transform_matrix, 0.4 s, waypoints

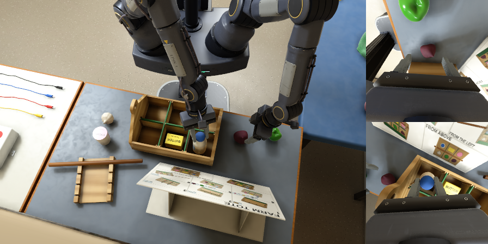R 453 47 925, 32 11 -94, 34 -94 0, 35. L 405 235 884, -8 -33 -94, 97 -23 0, 81. Base. Camera 860 35 1892, -43 -5 -90, -5 100 -3
right matrix: 0.884 0.337 0.325 0.453 0.318 -0.942 0.113 0.047 0.344 0.004 -0.939 0.925; gripper: 0.035
left matrix: 0.213 0.974 -0.083 0.405 0.915 -0.228 -0.333 0.235 -0.343 -0.005 -0.939 0.884; gripper: 0.081
base: 0.000 0.000 0.000

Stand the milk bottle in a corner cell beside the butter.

right matrix: 0.884 0.338 0.324 0.452 0.319 -0.941 0.111 0.048 0.343 0.005 -0.939 0.924; gripper: 0.047
left matrix: 0.213 0.974 -0.083 0.405 0.915 -0.228 -0.332 0.235 -0.342 -0.005 -0.940 0.883
